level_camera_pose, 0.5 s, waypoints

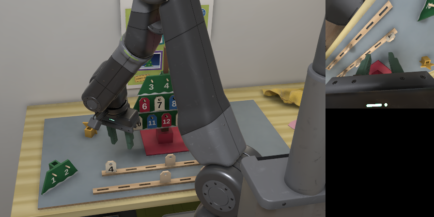R -104 702 947, 9 98 17, -90 0 44, 42. Base. Camera 838, 1 53 85, 100 -1 0
R474675487509598517410500544042 B500500500

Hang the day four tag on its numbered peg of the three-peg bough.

R465692486497599516401500483042
